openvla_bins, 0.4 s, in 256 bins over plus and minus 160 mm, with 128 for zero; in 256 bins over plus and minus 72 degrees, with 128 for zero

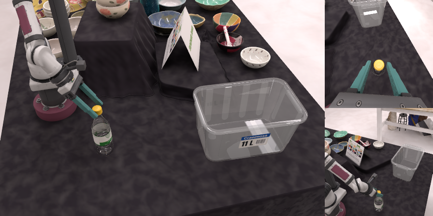R -217 2 1086, 57 64 51, -15 70 -70, 46. Camera 966, -1 -72 -69

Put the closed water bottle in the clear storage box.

128 129 128 126 129 124 148
